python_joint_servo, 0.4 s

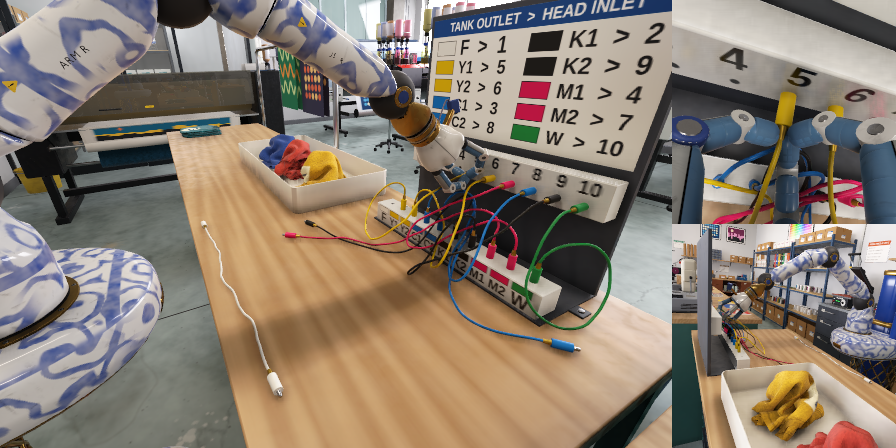R joints 0 49 -4 73 5 11 98, 814 -45 974, 74 -6 -67, -20 -97 -12, 3, tips 0 -13 131, 10 7 132, -1 4 133. Torso joints 527. Base. Camera 285 -487 1190, 41 80 -44, 88 -47 -3
arm.servo_j([0.009, 0.852, -0.074, 1.274, 0.083, 0.188, 1.718])
arm.gripper.move(0.003)
arm.move_thumb(0.000, -0.013, 0.131)
arm.move_index(0.010, 0.007, 0.132)
arm.move_middle(-0.001, 0.004, 0.133)
torso.move(0.527)
base.move(0.000, 0.000, 0.000)

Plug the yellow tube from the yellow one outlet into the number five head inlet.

arm.servo_j([0.001, 0.807, -0.081, 1.342, 0.087, 0.160, 1.721])
arm.gripper.move(0.022)
arm.move_thumb(0.000, -0.020, 0.133)
arm.move_index(0.017, 0.010, 0.132)
arm.move_middle(-0.018, 0.010, 0.132)
